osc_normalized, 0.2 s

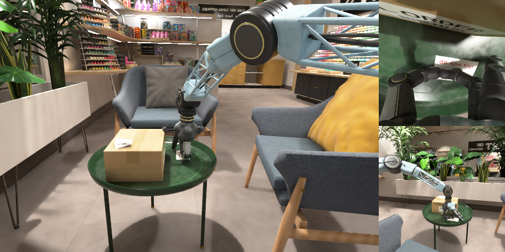R 947 -252 390, 9 -1 -100, 79 -61 8, 0, tips 0 -14 153, 30 111 168, 0 5 152, -30 114 166. Camera 321 437 815, 63 -73 -28, -75 -66 2

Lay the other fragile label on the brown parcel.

[0.015, -0.008, -0.001, -0.020, -0.023, -0.001, 1.00, 0.000, 0.030, -0.006, 0.000, -0.007, 0.004, 0.000, -0.027, -0.012, 0.000, -0.011, 0.007]
